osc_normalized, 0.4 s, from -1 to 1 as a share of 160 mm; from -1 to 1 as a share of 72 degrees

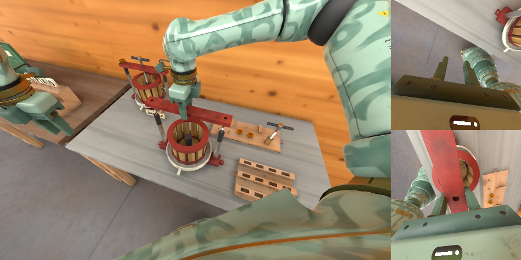R 458 -102 1076, 0 0 -100, 79 -62 0, 40. L 479 271 1093, -1 0 -100, -41 -91 0, 36. Base. Camera 130 -23 1392, 59 -20 -78, -32 -95 0

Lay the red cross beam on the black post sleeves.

[-0.003, 0.008, -0.025, 0.000, 0.000, 0.000, 0.46, 0.000, 0.000, 0.000, 0.000, 0.000, 0.000, 0.34, 0.000, 0.000, 0.000]
